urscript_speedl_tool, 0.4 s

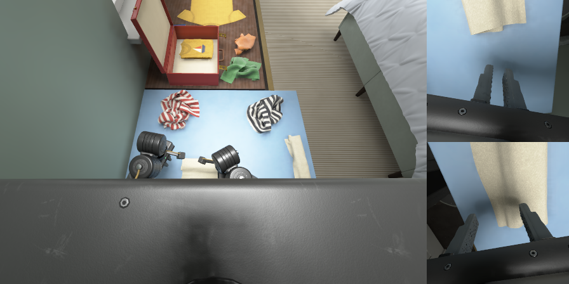R 40 756 183, 0 100 0, 0 0 100, 63. L -200 725 229, -1 100 2, -41 2 -91, 17. Base. Head 0 66. Camera 1618, 0 91 41, 100 0 0

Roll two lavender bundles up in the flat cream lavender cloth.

speedl(in_tool([0.081, 0.075, 0.017, 0.01, 0.00, 0.00]), a=5) # right
rq_move(79) # right
speedl(in_tool([-0.083, -0.071, -0.019, 0.05, -0.12, 0.59]), a=5) # left
rq_move(208) # left
set_base([0.000, 0.000, 0.000])
set_head([0.00, 0.00])
